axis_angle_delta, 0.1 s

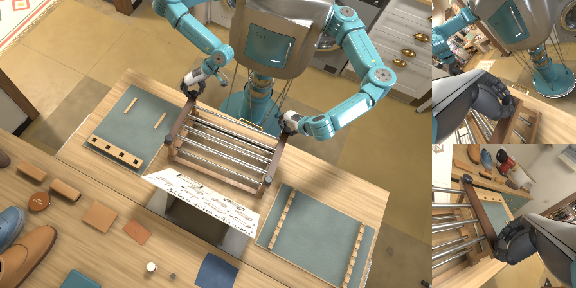R 475 -200 203, 1 1 -100, 48 -88 0, 22, tips 15 29 124, 24 66 125, 6 66 125. L 478 201 206, 0 -1 -100, 53 85 -1, 23, tips 15 -28 124, 24 -65 125, 6 -66 125. Base. Camera 1139 115 1271, -41 -12 -90, -39 92 5

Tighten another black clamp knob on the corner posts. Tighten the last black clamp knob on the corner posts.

right position: 0.0 0.0 0.1; rotation: -0.02 0.02 -1.00 22.5; gripper: 0.8; thumb: 0.2 0.8 -0.2; index: -0.1 -0.3 -0.1; middle: 0.0 -0.4 -0.2
left position: 0.0 0.0 0.0; rotation: 0.02 -0.02 -1.00 22.5; gripper: 0.8; thumb: 0.0 -0.7 -0.2; index: -0.1 0.4 -0.1; middle: 0.0 0.4 -0.1
base: 0.0 0.0 0.0
